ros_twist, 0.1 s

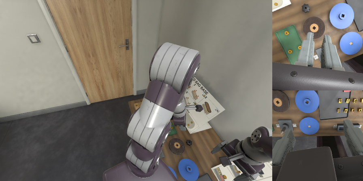R 349 33 341, 0 0 -100, 0 -100 0, 94. L 331 246 293, 30 -26 -92, -67 -74 -1, 18. Base. Head 65 46. Camera -24 74 889, 29 63 -72, 90 -43 0

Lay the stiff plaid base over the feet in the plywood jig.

right_twist: {linear: {x: -0.003, y: 0.012, z: 0.001}, angular: {x: -0.02, y: 0.01, z: 0.00}}
right_gripper: {position: 0.094}
left_twist: {linear: {x: -0.001, y: 0.013, z: -0.002}, angular: {x: 0.00, y: 0.00, z: 0.00}}
left_gripper: {position: 0.018}
cmd_vel: {linear: {x: 0.006, y: -0.056}, angular: {z: 0.00}}
head: {pan: 0.00, tilt: 0.00}
